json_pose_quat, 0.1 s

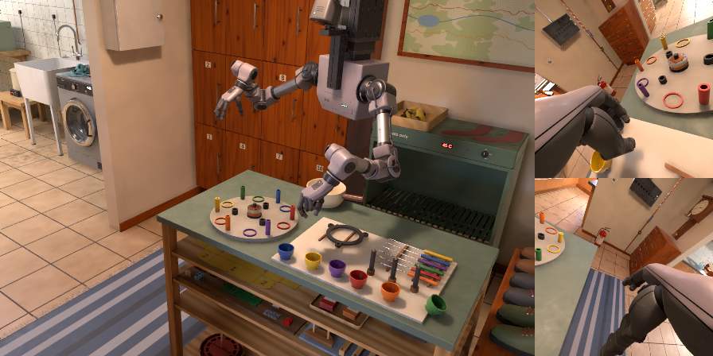R 460 -313 292, 0 0 -100, 100 0 0, 96, tips 15 -12 123, 26 105 124, 5 106 125, -16 106 122, -40 102 103. L 565 429 140, 0 0 -100, -93 37 0, 25, tips 15 -27 124, 22 -67 125, 5 -67 125, -11 -41 66, -27 -38 60. Base. Camera 1547 1543 931, -53 -75 -41, -82 56 3
{"right": {"position": [0.460, -0.313, 0.292], "rotation": [0.000, -0.707, -0.707, 0.000], "gripper": 0.096, "thumb": [0.015, -0.012, 0.123], "index": [0.026, 0.105, 0.124], "middle": [0.005, 0.106, 0.125], "ring": [-0.016, 0.106, 0.122], "little": [-0.040, 0.102, 0.103]}, "left": {"position": [0.565, 0.429, 0.140], "rotation": [0.001, 0.560, -0.829, -0.001], "gripper": 0.025, "thumb": [0.015, -0.027, 0.124], "index": [0.022, -0.067, 0.125], "middle": [0.005, -0.067, 0.125], "ring": [-0.011, -0.041, 0.066], "little": [-0.027, -0.038, 0.060]}, "base": [0.000, 0.000, 0.000]}

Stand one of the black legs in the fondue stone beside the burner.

{"right": {"position": [0.459, -0.312, 0.292]}, "left": {"position": [0.564, 0.429, 0.140], "gripper": 0.026, "ring": [-0.011, -0.040, 0.066]}, "base": [-0.018, 0.049, 0.003]}
